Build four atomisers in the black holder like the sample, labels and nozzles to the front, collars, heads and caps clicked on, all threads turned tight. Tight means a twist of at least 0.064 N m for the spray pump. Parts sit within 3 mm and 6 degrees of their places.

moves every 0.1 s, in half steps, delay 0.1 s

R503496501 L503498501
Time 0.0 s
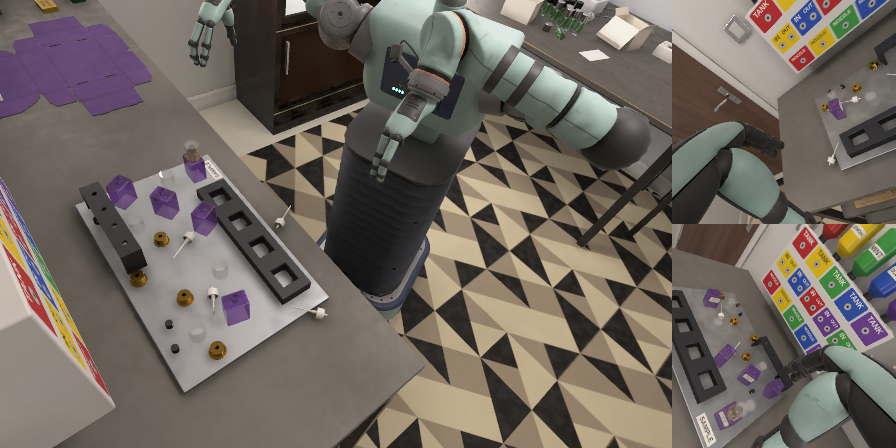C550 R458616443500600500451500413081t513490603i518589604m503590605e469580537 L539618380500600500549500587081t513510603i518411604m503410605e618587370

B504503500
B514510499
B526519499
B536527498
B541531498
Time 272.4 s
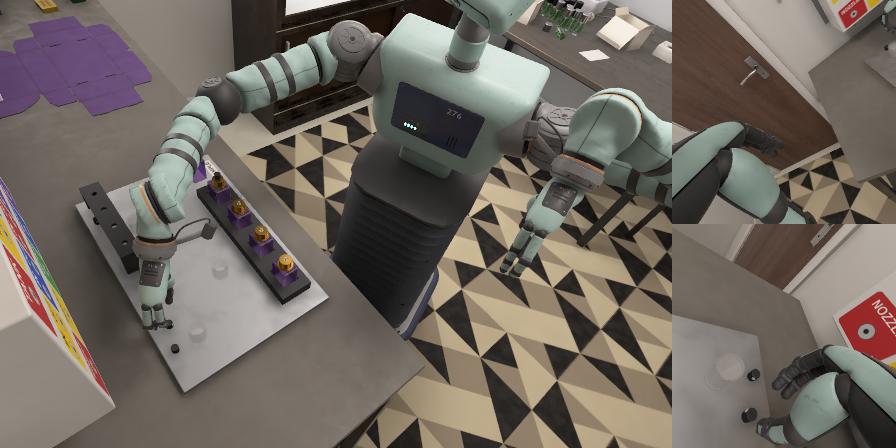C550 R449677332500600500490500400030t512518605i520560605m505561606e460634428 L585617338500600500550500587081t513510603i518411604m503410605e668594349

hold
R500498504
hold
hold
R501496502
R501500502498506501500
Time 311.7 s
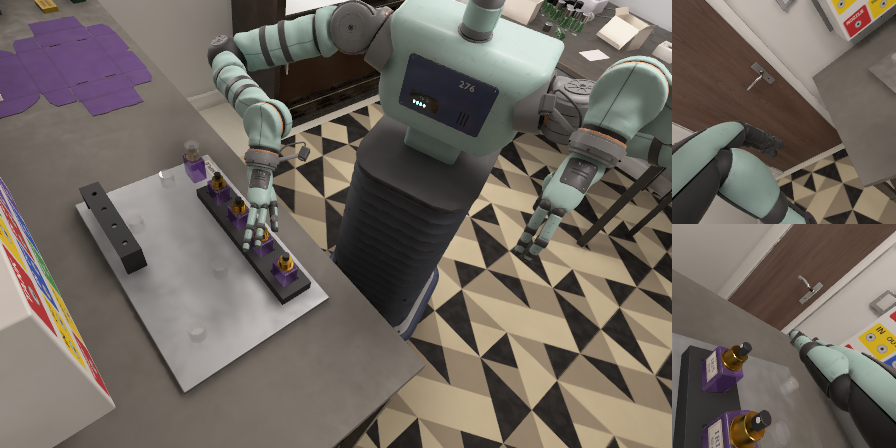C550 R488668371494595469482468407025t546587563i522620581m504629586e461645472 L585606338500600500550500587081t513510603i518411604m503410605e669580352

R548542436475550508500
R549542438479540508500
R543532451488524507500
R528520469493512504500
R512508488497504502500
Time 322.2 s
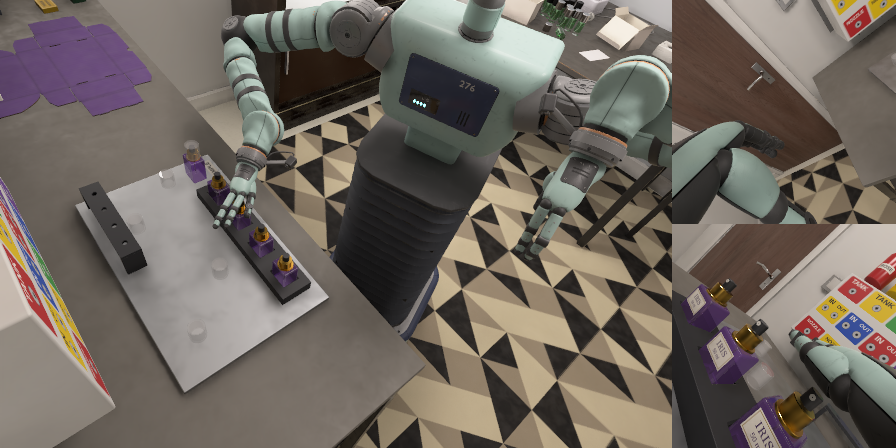C550 R473678388486588455474453415025t546587563i522620581m504629586e461636497 L585606338500600500550500587081t513510603i518411604m503410605e669580352

hold
R485490518500504500500
R468482540500510500500
R452486559500522500500
R443496567498530501500
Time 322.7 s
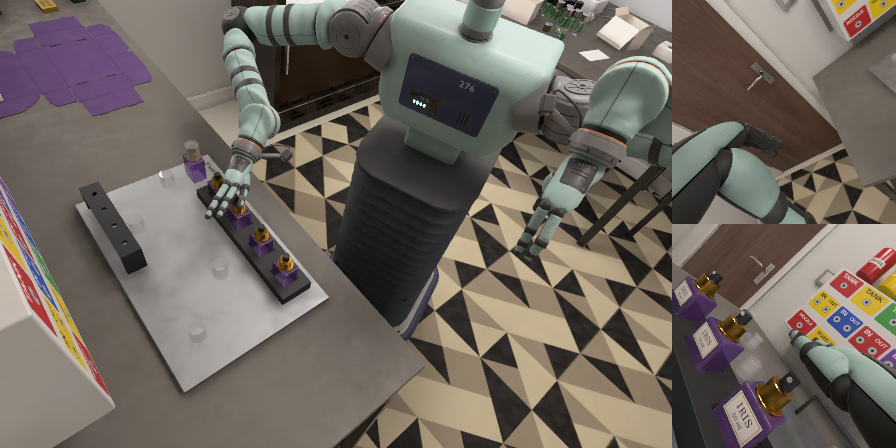C550 R466676396483589457467454418025t546587563i522620581m504629586e462630504 L585606338500600500550500587081t513510603i518411604m503410605e669580352

R451504558498524501500e516482542
R468510540501514502500
R484508519
hold
hold
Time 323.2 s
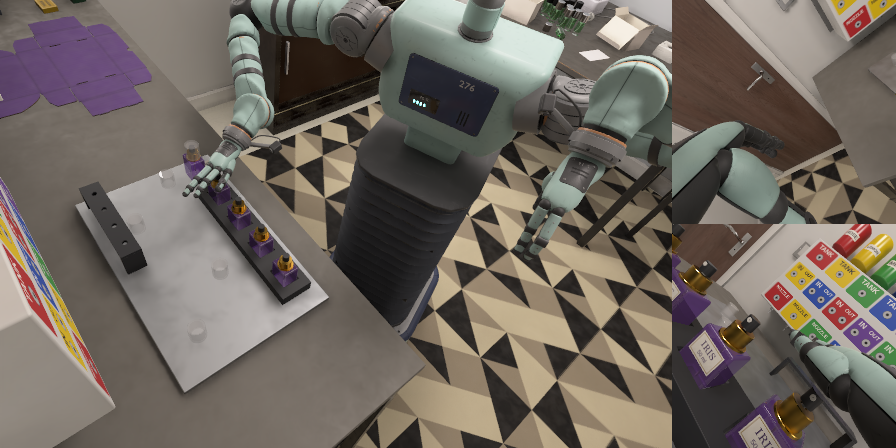C550 R458678405478588459458453422025t546587563i522620581m504629586e464627511 L585606338500600500550500587081t513510603i518411604m503410605e669580352

hold
R502508503
R502516503
R502516503
R501514502
R503514501
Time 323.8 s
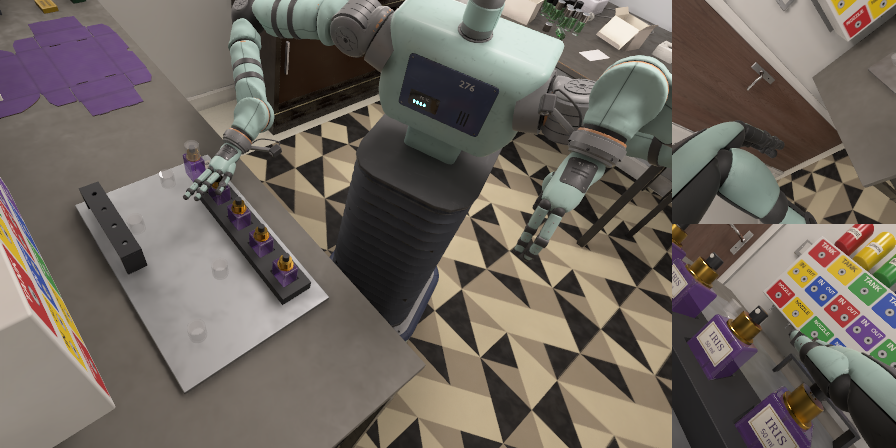C550 R458681405477588459458453422025t546587563i522620581m504629586e466631511 L585606338500600500550500587081t513510603i518411604m503410605e669580352

R503510501
R504506502500490500500
R504504502500478500500
R503504501500474500500
R503504501499476498500
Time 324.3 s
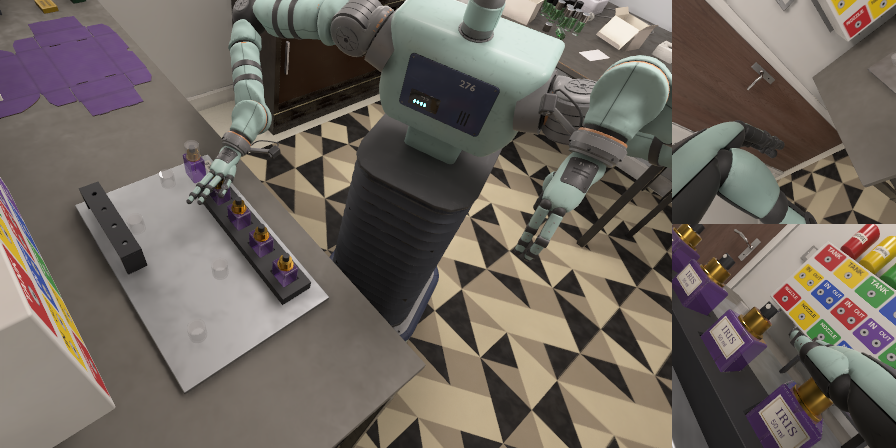C550 R459683405482588457466453418025t546587563i522620581m504629586e465628512 L585606338500600500550500587081t513510603i518411604m503410605e669580352

R503506501497484499500
R501510502
R501514502
R501516502
R498520501
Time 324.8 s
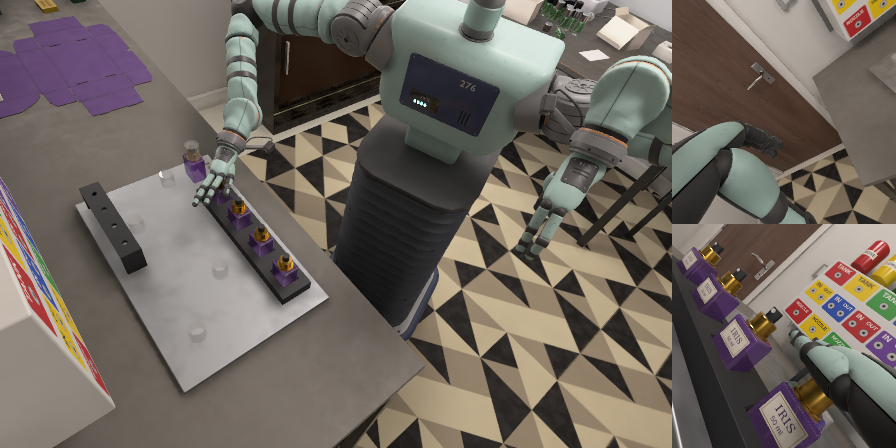C550 R459683405486588455474453416025t546587563i522620581m504629586e465627512 L585606338500600500550500587081t513510603i518411604m503410605e669580352

R498522501
hold
hold
R500510500
R500498500
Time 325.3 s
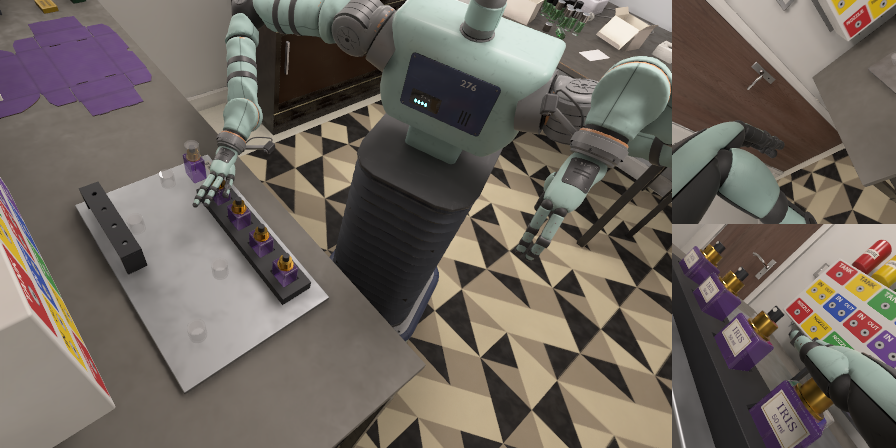C550 R460683405486589456474454415025t546587563i522620581m504629586e465626512 L585606338500600500550500587081t513510603i518411604m503410605e669580352

R500486500e498490501
R500476500e495480499
R503470501498500501500e497480502
R504474502e497484499
R504484502
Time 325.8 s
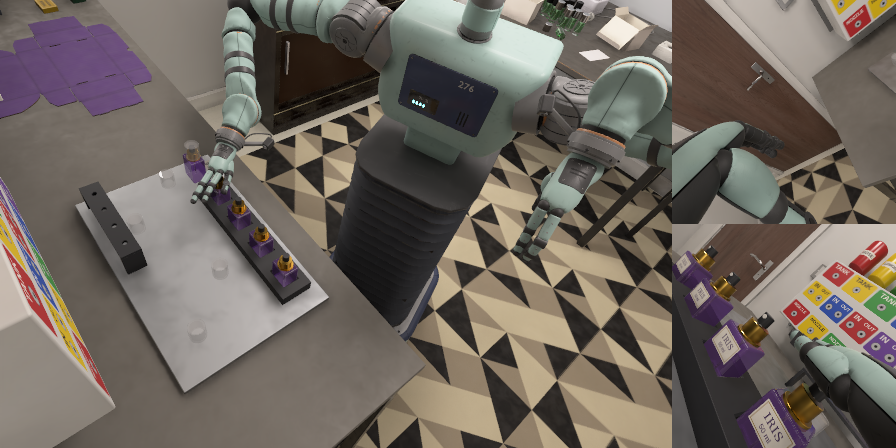C550 R459680405486588455474453416025t546587563i522620581m504629586e464622512 L584606338500600500550500587081t513510603i518411604m503410605e669580352

hold
R500496500
hold
R501492502
R501474502
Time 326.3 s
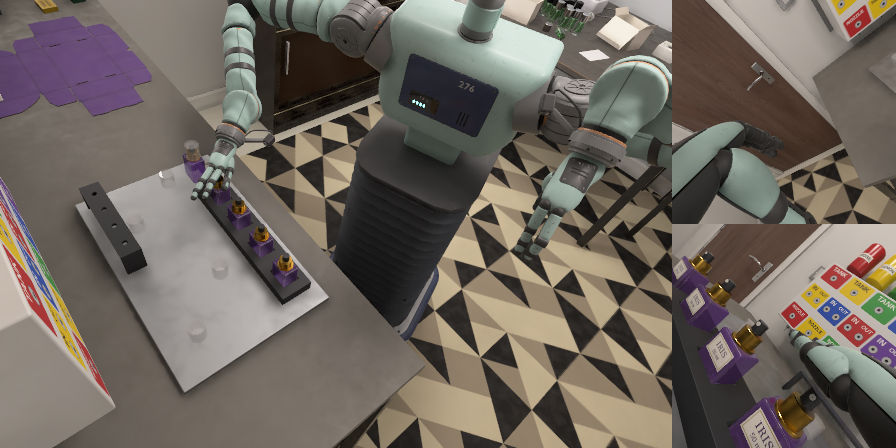C550 R459678405486588455474453416025t546587563i522620581m504629586e463620512 L585606338500600500550500587081t513510603i518411604m503410605e669580352

R501452502
R501430502
R501420502
R503432501
R503450501e503446493
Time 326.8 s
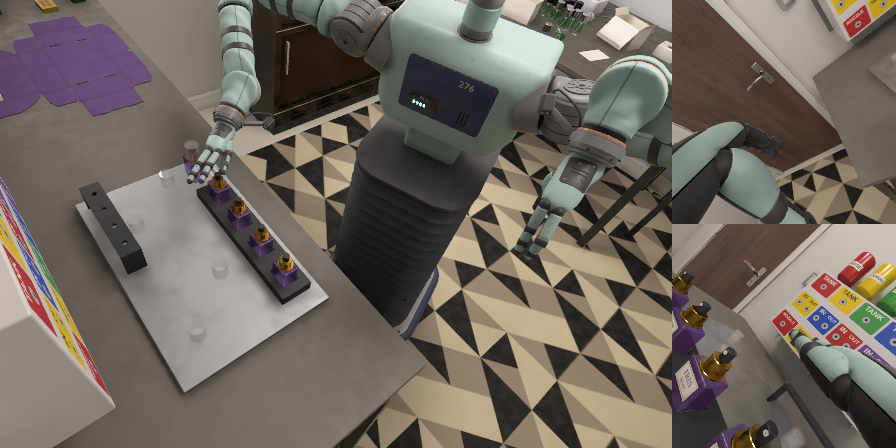C550 R459664405486588455474453416025t546587563i522620581m504629586e462606511 L585606338500600500550500587081t513510603i518411604m503410605e669580352

R501472502e501466495
Re500490500
hold
hold
hold
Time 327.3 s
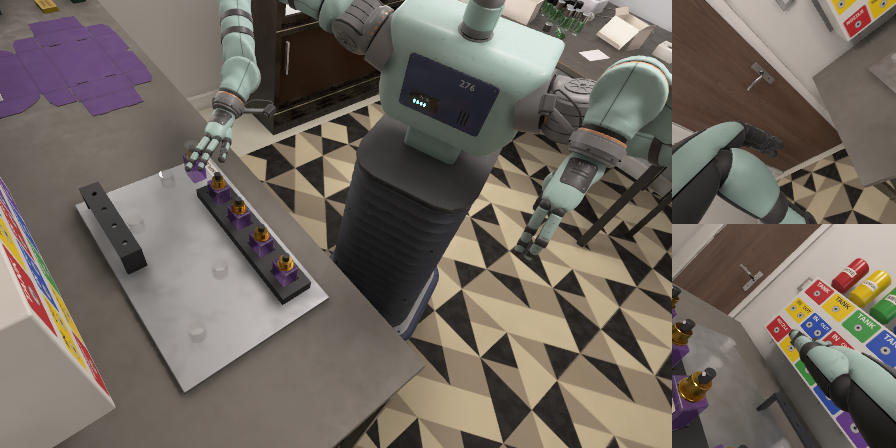C550 R459658405486588455474453416025t546587563i522620581m504629586e463598510 L585606338500600500550500587081t513510603i518411604m503410605e669580352

Rt509494503i500496504m500498502
Rt520473517i499487513m501489509
Rt512448532i498477519m501477516
Rt483428538i498476517m502467516
Rt451426526i499480511m501473510
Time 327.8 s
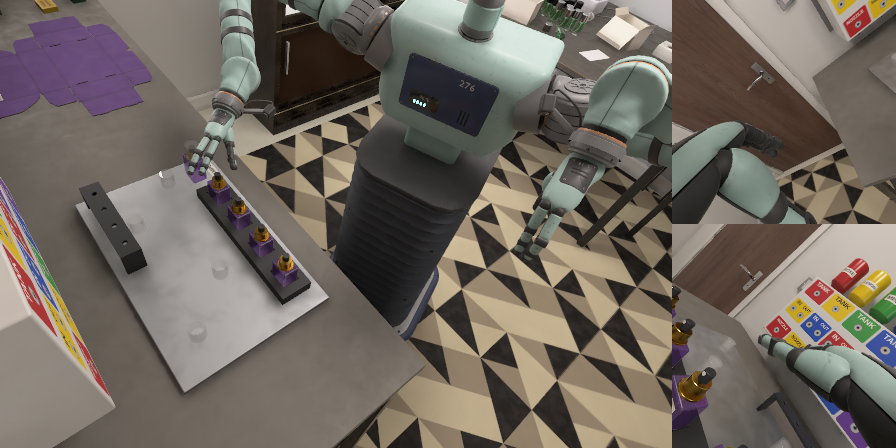C550 R459658405486588455474453416050t561541593i521600599m505606601e463598510 L585606338500600500550500587081t513510603i518411604m503410605e669580352

Rt453450511m501483504
Rt470473499
Rm500498500
Rt496496498
hold
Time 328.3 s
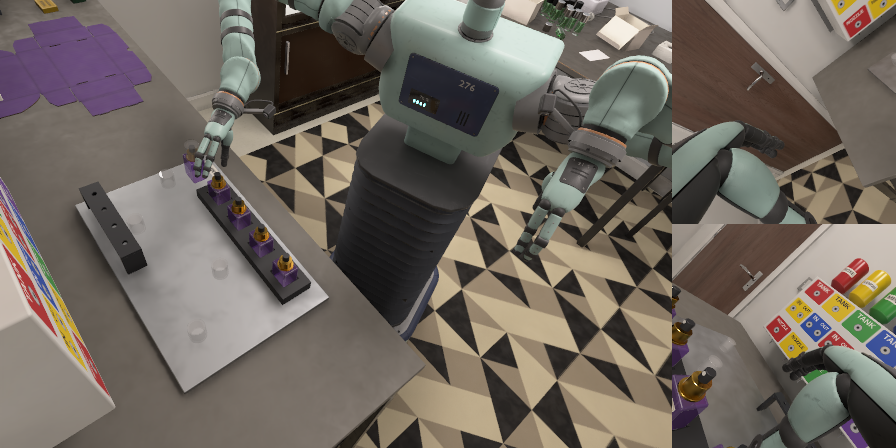C550 R459658405486588455474453416081t514490603i520589604m506590605e463598510 L585606338500600500550500587081t513510603i518411604m503410605e669580352

Rt499499500
hold
hold
R507498489502500499500t500511501i500491501m500494500
R508498479t500512501i500486501m500489500
R503496475503500501500t500512501i500486501m500487501
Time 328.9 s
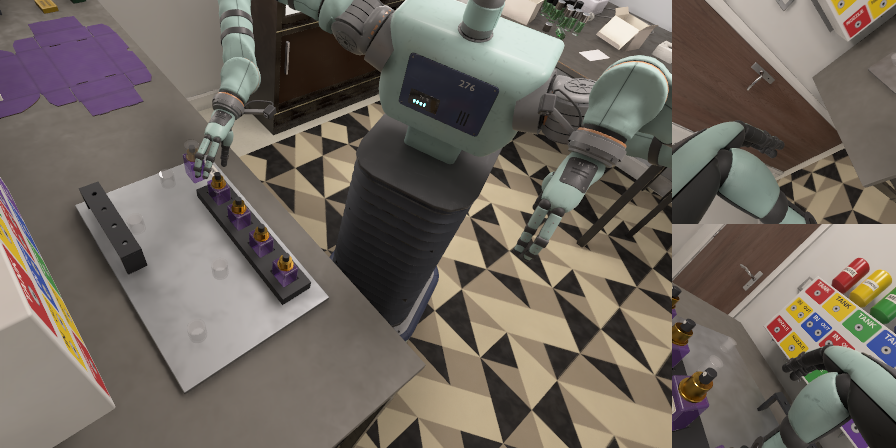C550 R460658404487588455474453416081t513492604i520586605m505588605e462598509 L585606338500600500550500587081t513510603i518411604m503410605e669580352

R503496475504502500500t500512500i500489500m500488500
R506500468510502497500t500506500i500495500m500489500
R510506459514502496500t500505500i500496500m500495500
R512510453516502495500t500501500i500499500m500499500
R512512451517502494500t500506500i499496500m500499500
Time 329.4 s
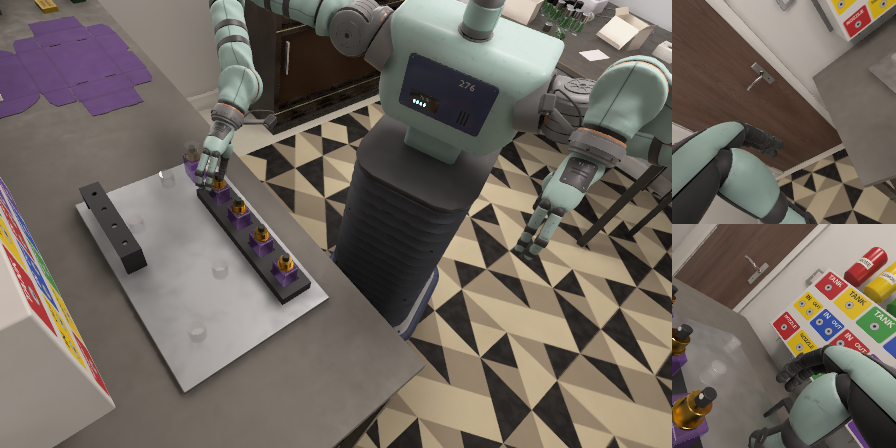C550 R461660394488592464471462412051t513507605i520570605m505571605e456607498 L585606338500600500550500587081t513510603i518411604m503410605e669580352

R512514446521502492500t500501500i500499500m500498500
R512516442525502492500t500504500i500498500m500497500
R512520439525504492500t500499500i500501500m500499500
R515522435525504492500
R515528428524504490500t500499500
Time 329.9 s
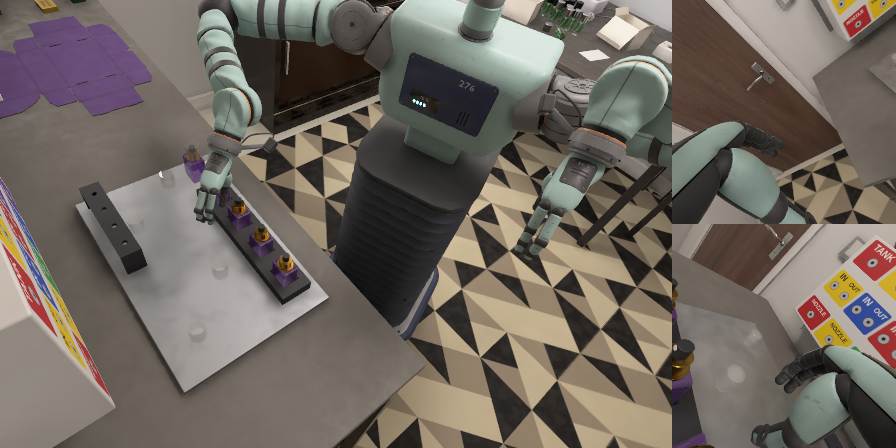C550 R464666378495599485467484407046t513510605i520568605m505569605e452620475 L585606338500600500550500587081t513510603i518411604m503410605e669580352

R516530425523502491500
R515524440516502495500
R510516459506502499500
R505506481
hold
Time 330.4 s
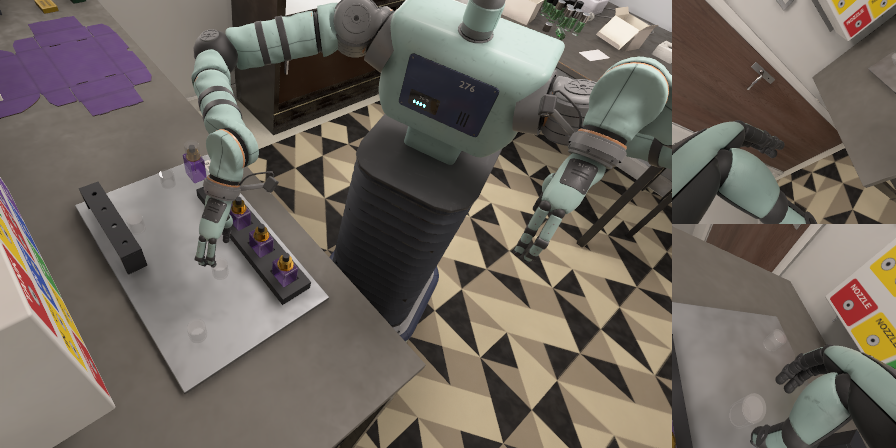C550 R467674363500600501465501406047t513510605i520569605m505569605e455626456 L585606338500600500550500587081t513510603i518411604m503410605e670580352

hold
R499498503
R500498500500500500500
hold
R501510502
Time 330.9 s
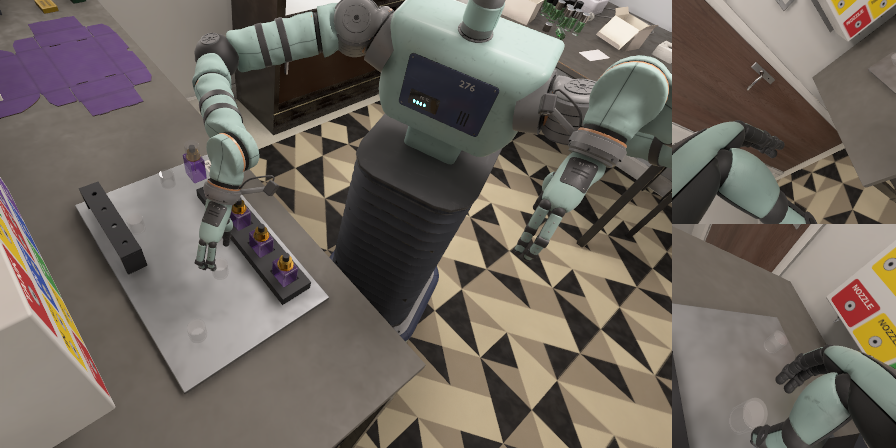C550 R467674362500600500465500406047t513510605i520569605m505569605e455627456 L585606338500600500550500587081t513510603i518411604m503410605e670580352

R500532504
R500546504
R501546502
R501534502
R501514502500500500500
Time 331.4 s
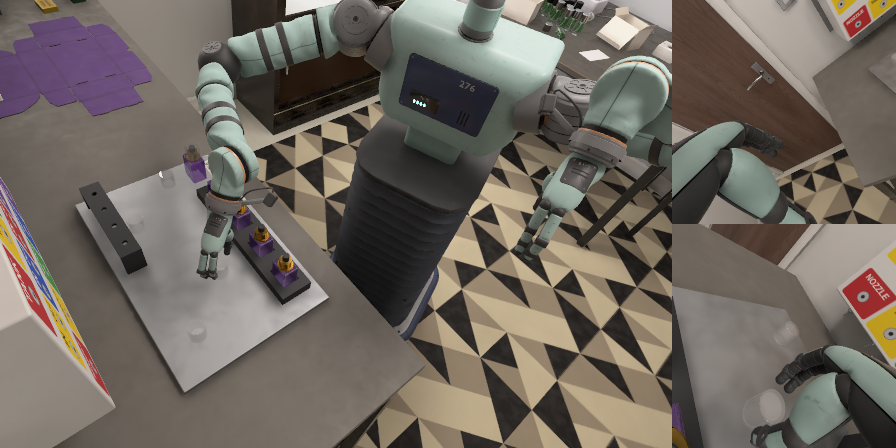C550 R467683363500600500465500406047t513510605i520569605m505569605e456631456 L585606338500600500550500587081t513510603i518411604m503410605e670580352

hold
hold
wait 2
Rt500505500i500495500m500495500
hold
Rt500505500i500495500m500495500
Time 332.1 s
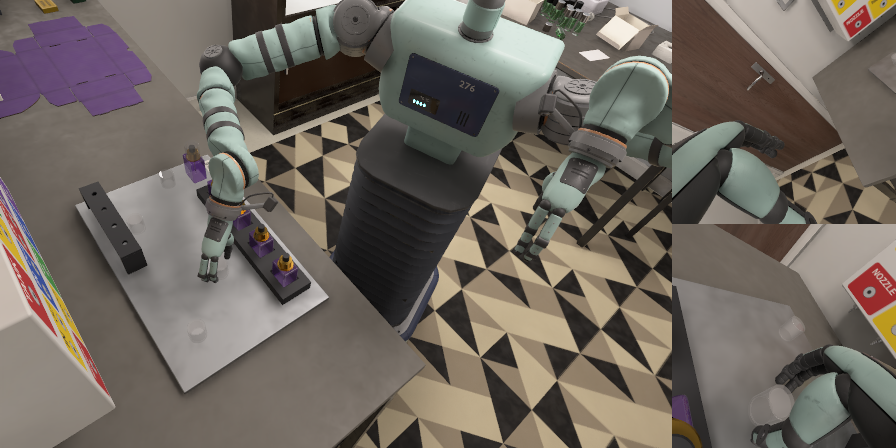C550 R467685363500600500465500406040t513513605i520566605m505566605e457633456 L585606338500600500550500587081t513510603i518411604m503410605e670580352

Rt500504500i500495500m500495500
Rt500504500i500495500m500495500
Rt500504500i500495500m500495500
Rt500504500i500495500m500495500
Rt500505500i500495500m500495500
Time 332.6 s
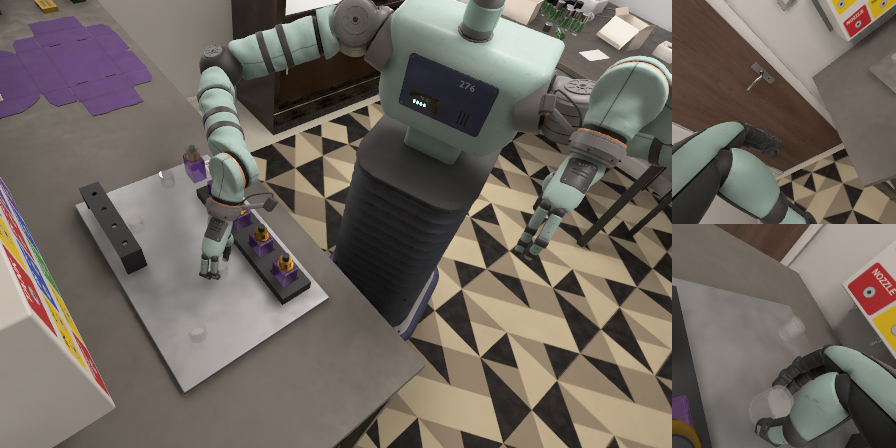C550 R467685363500600500465500406029t513518605i520559605m505559605e457633456 L585606338500600500550500587081t513510603i518411604m503410605e670580352

Rt499500500i500499500m500494500
Rt500505499i500498499m500498499
Rt501511498i499496499m500497498
Rt501513497i499495499m500497498
R501486502m500496498
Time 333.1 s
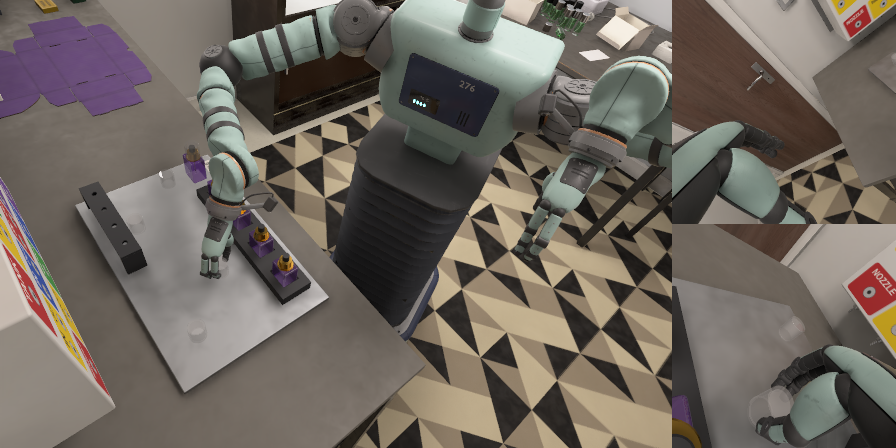C550 R467685363500600500465500406026t513519605i520558605m505557605e457633456 L585606338500600500550500587081t513510603i518411604m503410605e670580352

R501462502i499493498m500494498e492476498
R507436508
R515414514
R536406529t501513497
R565412550t501514497m500494498
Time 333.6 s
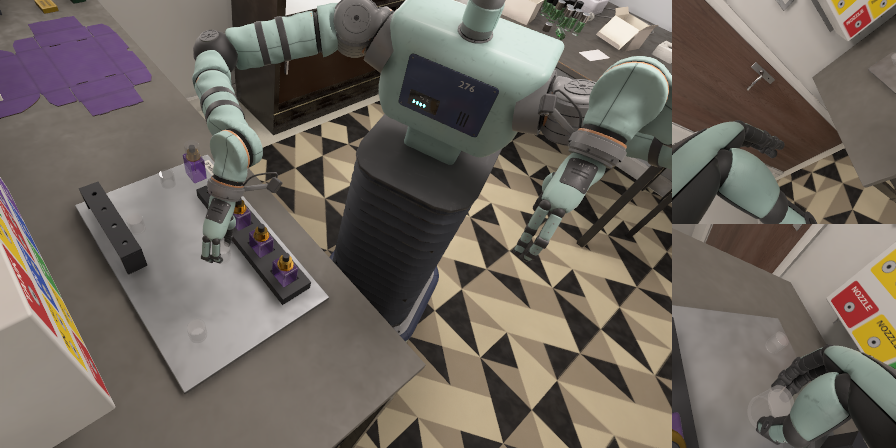C550 R471668366500600500465500406025t513519604i520557605m505557605e454623458 L585606338500600500550500587081t513510603i518411604m503410605e670580352

R576438560t501516496i499492498m500493497
R571472555
R553500541m499493498
R526520519t501516496
R509522506
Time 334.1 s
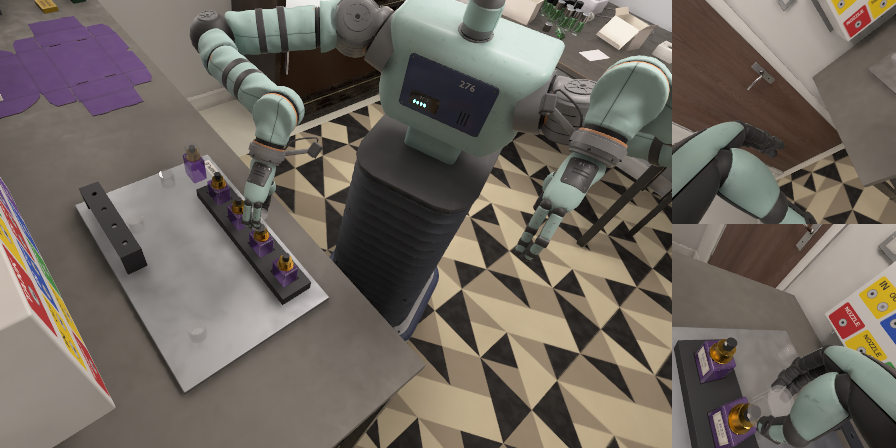C550 R486662377500600500465500406025t513519604i520557605m505556605e452619461 L585606338500600500550500587081t513510603i518411604m503410605e669580352

R502510503
R501500502
hold
hold
R501498502
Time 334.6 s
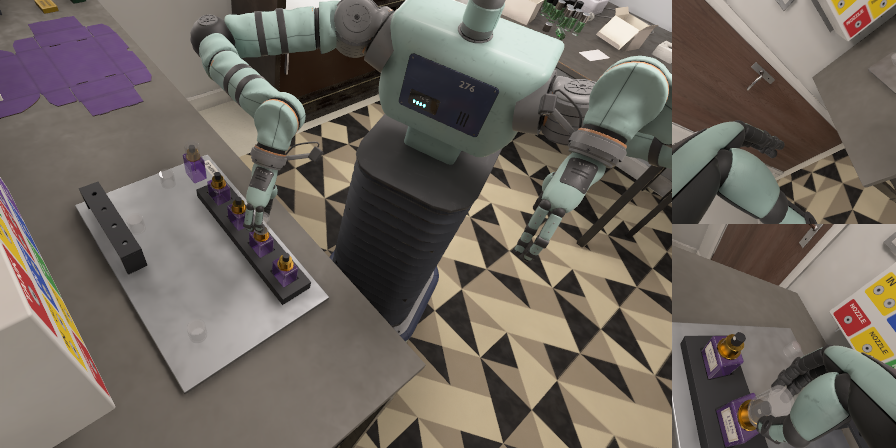C550 R487664377500600500465500406025t513519604i520557605m505556605e453620461 L585606338500600500550500587081t513510603i518411604m503410605e669580352

R500498500
R500502500499500498500
R501506502
R501508502
R501508502
R501508502498500501500
